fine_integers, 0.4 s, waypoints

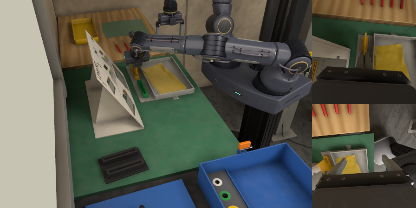R 226 -381 142, 0 0 -100, -94 34 0, 110. L 460 -355 65, -19 -54 -82, -94 34 0, 3. Base. Camera 1109 719 783, -46 -65 -61, -81 59 -1
22643,-38088,14199,18025,-25726,17,11000,46045,-35540,6483,14955,-21277,4738,316,0,0,0

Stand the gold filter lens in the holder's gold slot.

22648,-38076,14201,18023,-25723,26,11000,46039,-35518,5952,15314,-21836,4287,15,1,1,0
